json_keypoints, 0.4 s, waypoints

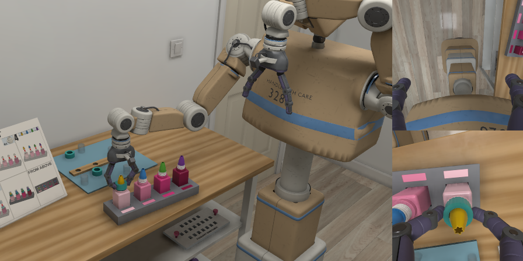R 481 -377 122, 0 0 -100, 97 -24 0, 31, tips 0 -23 146, 0 24 146. L 283 19 509, 0 0 -100, 0 -100 0, 126, tips 0 75 146, 0 -74 147. Base. Camera 1281 675 973, -66 -61 -44, -70 71 7
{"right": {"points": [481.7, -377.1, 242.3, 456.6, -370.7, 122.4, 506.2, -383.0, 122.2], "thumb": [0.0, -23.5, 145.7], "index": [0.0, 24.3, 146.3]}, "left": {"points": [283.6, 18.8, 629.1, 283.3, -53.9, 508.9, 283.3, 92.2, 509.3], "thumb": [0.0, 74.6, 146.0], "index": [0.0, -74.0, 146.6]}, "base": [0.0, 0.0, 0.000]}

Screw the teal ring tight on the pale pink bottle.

{"right": {"points": [483.4, -377.9, 242.3, 475.1, -361.5, 122.3, 490.5, -395.1, 122.3], "thumb": [0.0, 1.9, 134.9], "index": [0.0, -12.7, 128.6]}, "left": {"points": [283.2, 18.8, 628.3, 283.0, -54.1, 508.2, 283.0, 92.0, 508.4]}, "base": [0.5, 0.0, 0.000]}
